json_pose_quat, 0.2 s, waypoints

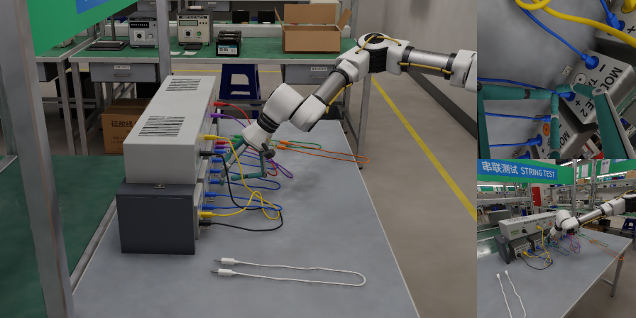R 838 -173 816, 57 0 -82, 82 0 57, 8, tips 0 -16 168, 7 0 196, -8 0 196. Base. Camera 736 1152 1460, 4 -92 -40, -100 -4 0
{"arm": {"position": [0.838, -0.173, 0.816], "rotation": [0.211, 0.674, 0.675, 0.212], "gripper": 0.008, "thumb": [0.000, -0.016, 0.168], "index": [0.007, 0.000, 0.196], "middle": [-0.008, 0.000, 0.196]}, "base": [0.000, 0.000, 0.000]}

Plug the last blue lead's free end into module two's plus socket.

{"arm": {"position": [0.854, -0.173, 0.820], "rotation": [0.212, 0.675, 0.674, 0.213], "gripper": 0.000, "index": [-0.003, -0.001, 0.192], "middle": [0.003, -0.001, 0.193]}}
